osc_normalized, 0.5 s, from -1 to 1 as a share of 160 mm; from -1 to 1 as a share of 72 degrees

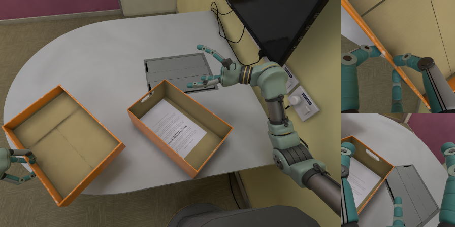R 678 -13 298, 55 78 -28, 81 -58 -4, 142, tips 0 -82 147, 71 41 147, -71 41 147. L 477 605 182, 25 -31 -92, 56 -72 40, 34, tips 0 -1 139, 30 -22 146, -30 -22 146. Camera 241 175 761, 50 -10 -86, -18 -98 0

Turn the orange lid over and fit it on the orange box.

[-0.024, -0.022, -0.042, 0.023, 0.007, 0.028, -1.00, 0.000, 0.000, 0.000, 0.000, 0.000, 0.000, 0.000, 0.000, 0.000, -0.109, -0.626, 0.488, -0.003, 0.002, 0.015, 0.50, 0.000, 0.000, 0.000, 0.000, 0.000, 0.000, 0.000, 0.000, 0.000]
